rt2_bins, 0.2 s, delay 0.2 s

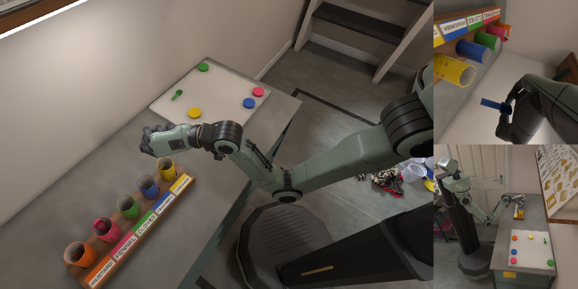R 391 558 236, 87 32 -37, -34 94 0, 11, tips 23 34 129, 24 76 131, 8 53 81, -13 50 71. Base. Camera -76 526 822, 52 -20 -83, -31 -95 4

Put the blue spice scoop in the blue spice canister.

0 101 147 122 135 112 145 238 128 128 128 128 128 128 128 128 128 128 128 128 128 128 128
